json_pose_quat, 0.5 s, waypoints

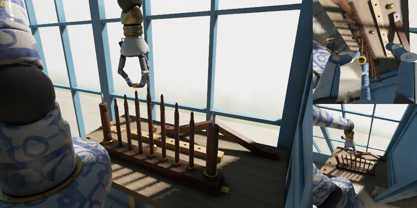R 434 24 303, 4 0 -100, 59 -81 2, 55, tips 0 -22 147, 55 32 147, -18 11 146. Base. Camera -115 -400 473, 79 51 -34, 53 -85 -4
{"arm": {"position": [0.434, 0.024, 0.303], "rotation": [0.004, 0.951, 0.308, 0.017], "gripper": 0.055, "thumb": [0.000, -0.022, 0.147], "index": [0.055, 0.032, 0.147], "middle": [-0.018, 0.011, 0.146]}, "base": [0.000, 0.000, 0.000]}

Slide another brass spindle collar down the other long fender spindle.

{"arm": {"position": [0.431, 0.025, 0.292], "rotation": [0.000, 0.951, 0.307, 0.042], "gripper": 0.041, "thumb": [0.000, -0.018, 0.145], "middle": [-0.015, 0.007, 0.144]}}
